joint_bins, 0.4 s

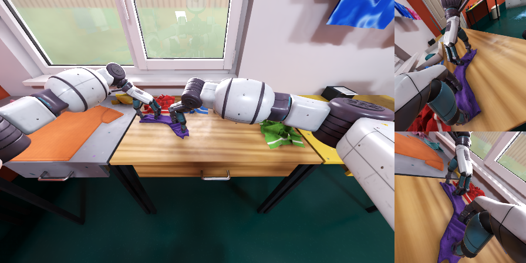R joints 117 27 -86 99 57 -62 44, 800 93 783, 0 1 -100, 84 55 1, 60, tips 21 18 153, 30 98 155, 6 98 155. L joints 115 41 -76 61 115 -79 -75, 888 280 783, 1 0 -100, -1 100 0, 60, tips 21 -18 153, 30 -98 155, 5 -99 155. Torso joints 266. Base. Head 0 42. Camera 265 0 1221, 74 0 -67, 0 -100 0

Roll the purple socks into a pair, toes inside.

130 126 128 124 135 124 124 119 128 131 128 127 125 128 128 125 128 128 128 128 128 128 128 128 128 129 128 128 128 128 127 129 129 128 128 128 128 128 128 128
